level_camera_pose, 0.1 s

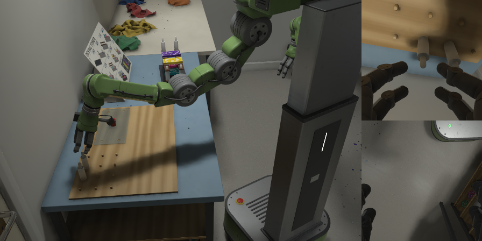R 557 864 1614, 0 100 0, -88 0 -47, 126, tips 18 -74 147, 18 74 147, -18 74 147, -18 -74 147. L -397 771 938, -39 91 -9, 23 0 -97, 37, tips 18 27 147, 18 -26 147, -18 -26 146, -18 26 146. Base. Camera 887, -3 58 81, 100 5 0
R639716654500600500412500453126t500500500i500500500m500500500r500500500 L401693484461591491523500403037t500500500i500500500m500500500r500500500 B500500500

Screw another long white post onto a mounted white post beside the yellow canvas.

L399699484461591491523500403037t500501499i500500499
